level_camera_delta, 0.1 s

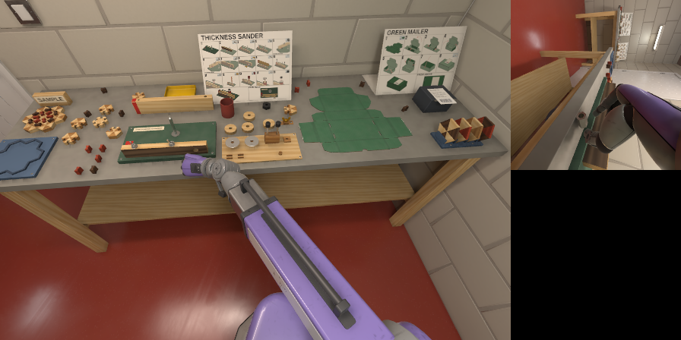R -224 695 548, -14 64 75, -99 -6 -13, 13, tips 15 25 122, 15 70 123, 6 36 87, -9 31 79, -18 32 70. Base. Camera 729, 0 80 60, 100 0 0

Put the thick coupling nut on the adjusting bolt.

R500502499500499498501t500500500i499500500m500500501r500501499l501500500
